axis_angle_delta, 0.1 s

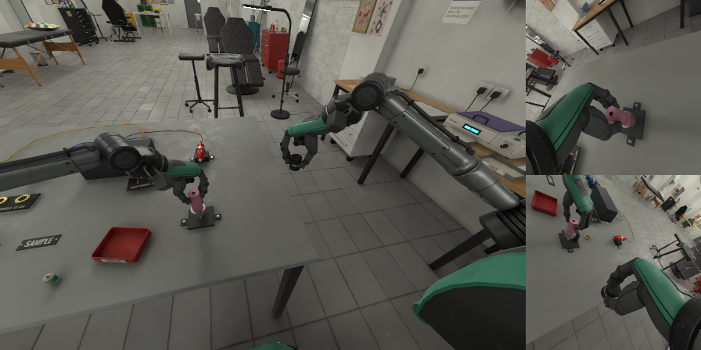R 480 -254 996, 0 -1 -100, 82 58 0, 23, tips 15 28 124, 24 65 126, 7 66 125, -10 43 56, -22 42 51. L 526 18 894, -2 0 -100, -54 84 1, 22, tips 14 -29 124, 24 -65 125, 6 -66 125, -10 -40 59, -21 -40 53. Base. Head -20 34. Camera 144 -30 1291, 69 -28 -67, -33 -94 5

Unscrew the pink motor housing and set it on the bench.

right position: 0.0 0.0 0.0; rotation: -0.62 -0.78 -0.07 0.1; gripper: 0.8; thumb: 0.0 1.4 -0.4; index: 0.0 -0.7 -0.2; middle: 0.0 -0.7 -0.3; ring: 0.0 0.0 0.0; little: 0.0 0.0 0.0
left position: -0.1 0.0 0.1; rotation: 0.01 -0.01 1.00 21.0; gripper: 0.7; thumb: 0.2 -1.3 -0.4; index: -0.1 0.8 -0.2; middle: 0.0 0.9 -0.3; ring: 0.0 -0.1 -0.2; little: 0.0 -0.1 -0.1
base: 0.0 0.0 0.0
